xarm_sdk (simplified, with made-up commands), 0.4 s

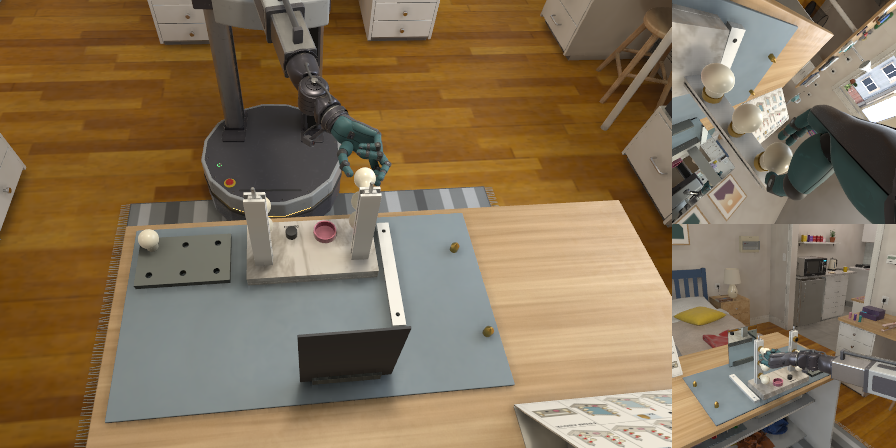R 797 268 238, 100 1 7, 1 96 -29, 50, tips 15 15 122, 24 80 123, 7 80 123, -9 31 78, -18 32 70. Base. Camera 1414 148 973, -56 6 -83, 4 100 5
arm.set_servo_cartesian([796.7, 268.1, 237.7, -77.1, 72.7, -77.2])
arm.set_gripper_position(457)
arm.move_thumb(14.9, 14.9, 121.8)
arm.move_index(24.0, 79.7, 123.2)
arm.move_middle(6.6, 80.2, 123.2)
arm.move_ring(-9.1, 31.3, 78.4)
arm.move_little(-18.4, 31.9, 70.3)
base.move(0.0, 0.0, 0.0)

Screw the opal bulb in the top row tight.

arm.set_servo_cartesian([804.2, 267.3, 237.6, -83.2, 50.2, -82.6])
arm.set_gripper_position(458)
arm.move_thumb(14.9, 14.8, 121.8)
arm.move_ring(-9.1, 31.1, 77.7)
arm.move_little(-18.1, 32.1, 71.0)
base.move(0.0, -0.1, 0.0)
